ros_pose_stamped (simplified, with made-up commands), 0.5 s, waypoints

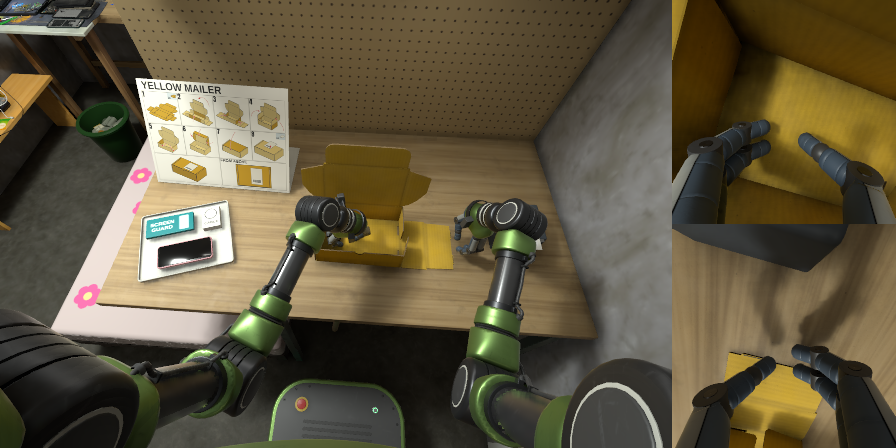R 546 -304 32, 0 7 -100, -94 -34 -3, 16, tips 0 -17 146, 12 16 147, -12 16 147. L 538 5 22, 20 1 -98, 23 -97 4, 28, tips 0 24 146, 12 -23 147, -12 -21 146. Base. Camera 95 5 830, 52 4 -85, 7 -100 0
right_pose: {position: {x: 0.5460, y: -0.3044, z: 0.0319}, orientation: {x: -0.817, y: 0.575, z: 0.020, w: 0.030}}
right_gripper: {position: 0.0164}
right_thumb: {thumb_x: 0.0000, thumb_y: -0.0172, thumb_z: 0.1455}
right_index: {index_x: 0.0115, index_y: 0.0164, index_z: 0.1465}
right_middle: {middle_x: -0.0115, middle_y: 0.0162, middle_z: 0.1469}
left_pose: {position: {x: 0.5382, y: 0.0051, z: 0.0220}, orientation: {x: 0.988, y: 0.118, z: 0.101, w: 0.006}}
left_gripper: {position: 0.0284}
left_thumb: {thumb_x: 0.0000, thumb_y: 0.0238, thumb_z: 0.1457}
left_index: {index_x: 0.0115, index_y: -0.0227, index_z: 0.1468}
left_middle: {middle_x: -0.0115, middle_y: -0.0207, middle_z: 0.1457}
base: {forward: 0.0000, left: 0.0000, turn_left: 0.000}

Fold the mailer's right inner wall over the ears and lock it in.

right_pose: {position: {x: 0.5478, y: -0.2982, z: 0.0117}, orientation: {x: -0.817, y: 0.575, z: 0.021, w: 0.030}}
right_thumb: {thumb_x: 0.0000, thumb_y: -0.0169, thumb_z: 0.1458}
right_index: {index_x: 0.0115, index_y: 0.0165, index_z: 0.1465}
right_middle: {middle_x: -0.0115, middle_y: 0.0159, middle_z: 0.1466}
left_pose: {position: {x: 0.5362, y: 0.0051, z: 0.0014}, orientation: {x: 0.988, y: 0.119, z: 0.102, w: 0.014}}
left_gripper: {position: 0.0361}
left_thumb: {thumb_x: 0.0000, thumb_y: 0.0239, thumb_z: 0.1460}
left_index: {index_x: 0.0115, index_y: -0.0219, index_z: 0.1468}
left_middle: {middle_x: -0.0115, middle_y: -0.0355, middle_z: 0.1525}
